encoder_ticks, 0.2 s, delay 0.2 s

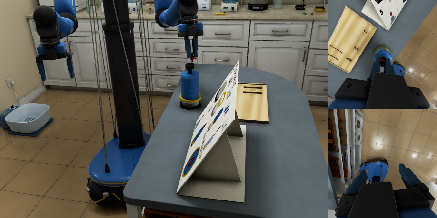R joints 4 20 94 0 -114 -4, 542 -245 214, 0 0 -100, 0 -100 0, 94. L joints 10 7 114 2 -107 -8, 505 284 233, 26 1 -97, 2 -100 -1, 16. Torso joints 845. Base. Camera 1753 8 669, -88 10 -47, 14 99 -5
2090,2274,3123,2048,747,2006,94,2163,2132,3347,2070,835,1956,16,845,0,0,2048

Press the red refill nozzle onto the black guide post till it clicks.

2090,2273,3124,2048,747,2006,94,2152,2124,3359,2070,819,1968,0,845,0,0,2048
